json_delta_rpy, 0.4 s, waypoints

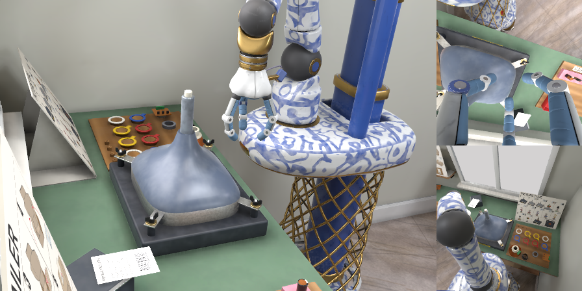R 342 254 233, -1 2 -100, 23 97 1, 52, tips 0 -34 147, 30 17 147, -30 17 147. Base. Camera 819 1152 711, -37 -81 -46, -92 38 8

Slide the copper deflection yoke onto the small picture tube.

{"arm": {"position": {"x": 3.1, "y": -148.5, "z": 7.2}, "rotation": {"roll": -0.4, "pitch": -0.3, "yaw": 9.4}, "thumb": {"thumb_x": 0.0, "thumb_y": 0.1, "thumb_z": -0.1}, "index": {"index_x": -0.1, "index_y": -0.1, "index_z": 0.0}, "middle": {"middle_x": 0.1, "middle_y": -0.2, "middle_z": 0.0}}}
